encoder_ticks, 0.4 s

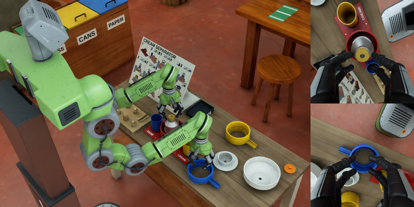R joints 18 -14 50 72 53 -138 -78, 453 -317 860, 0 0 -100, -39 92 0, 30, tips 19 -23 146, 18 23 147, -18 23 147, -18 -23 146. L joints -28 27 15 71 119 149 120, 534 -40 914, 0 1 -100, -89 45 1, 42, tips 19 29 147, 18 -29 147, -18 -29 147, -18 29 147. Torso joints 745. Base. Camera -311 -1011 2174, 45 58 -68, 74 -66 -7
2250,1891,2616,2866,2646,479,1156,30,19,-23,146,18,23,147,-18,23,147,-18,-23,146,1732,2359,2216,2853,3397,3746,3411,42,19,29,147,18,-29,147,-18,-29,147,-18,29,147,745,0,0,2048

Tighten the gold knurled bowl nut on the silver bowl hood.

2250,1891,2616,2866,2646,479,1156,30,19,-23,147,18,23,147,-18,22,146,-18,-23,146,1733,2362,2219,2843,3405,3735,3356,12,19,16,147,18,-16,147,-18,-16,147,-18,16,147,745,0,0,2048
